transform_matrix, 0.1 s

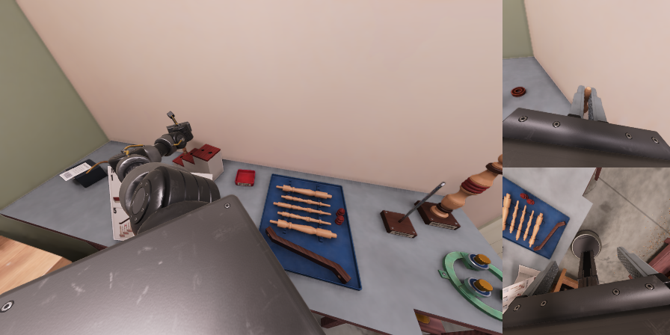R 444 -108 565, 0 0 -100, 0 -100 0, 110. L 156 1035 291, -2 97 -26, 100 2 0, 9. Base. Head 60 42. Camera 92 72 759, 37 64 -67, 87 -50 0
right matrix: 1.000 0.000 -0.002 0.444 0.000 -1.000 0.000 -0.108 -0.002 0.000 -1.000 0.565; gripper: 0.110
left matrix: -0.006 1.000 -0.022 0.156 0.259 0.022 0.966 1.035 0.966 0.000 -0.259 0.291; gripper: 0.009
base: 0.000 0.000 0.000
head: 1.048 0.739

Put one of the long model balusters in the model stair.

right matrix: 1.000 0.000 -0.002 0.444 0.000 -1.000 -0.001 -0.108 -0.002 0.001 -1.000 0.565
left matrix: -0.002 1.000 -0.022 0.156 0.266 0.022 0.964 1.035 0.964 -0.004 -0.266 0.283; gripper: 0.000
